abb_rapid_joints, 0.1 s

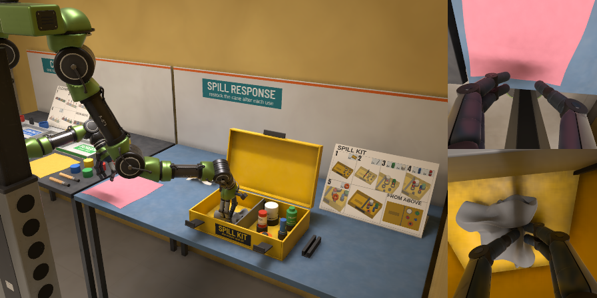R joints 43 15 68 28 -58 127, 480 -538 860, -7 0 -100, -100 0 7, 3, tips 0 -12 144, 12 7 146, -12 8 146. L joints -15 -11 108 38 -86 106, 379 71 927, 0 0 -100, 0 -100 0, 40, tips 0 29 145, 12 -28 146, -12 -28 147. Torso joints 782. Base. Camera -718 -1299 1736, 78 51 -38, 54 -84 -1
T_ROB_R: MoveAbsJ [42.6,14.8,67.7,28.1,-57.6,127.2], vmax, fine, tool0;
T_ROB_R: g_MoveTo 2.7;
T_ROB_R: Set_thumb [0.0,-12.3,144.3];
T_ROB_R: Set_index [11.5,7.4,146.5];
T_ROB_R: Set_middle [-11.5,7.5,145.6];
T_ROB_L: MoveAbsJ [-14.9,-11.3,108.0,38.4,-85.7,105.8], vmax, fine, tool0;
T_ROB_L: g_MoveTo 40.2;
T_ROB_L: Set_thumb [0.0,29.1,145.3];
T_ROB_L: Set_index [11.5,-28.1,146.3];
T_ROB_L: Set_middle [-11.5,-28.2,146.7];
Set_torso [781.8];
Set_base [0.0,0.0,0.0];

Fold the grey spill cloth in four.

T_ROB_R: MoveAbsJ [43.8,13.5,68.6,27.5,-58.8,126.6], vmax, fine, tool0;
T_ROB_R: g_MoveTo 0.0;
T_ROB_R: Set_thumb [0.0,6.9,134.6];
T_ROB_R: Set_index [11.5,-9.2,138.5];
T_ROB_R: Set_middle [-11.5,-7.2,138.6];
T_ROB_L: g_MoveTo 40.1;
T_ROB_L: Set_thumb [0.0,29.4,145.4];
T_ROB_L: Set_index [11.5,-29.1,146.5];
T_ROB_L: Set_middle [-11.5,-29.1,146.7];
Set_base [0.0,0.1,0.0];
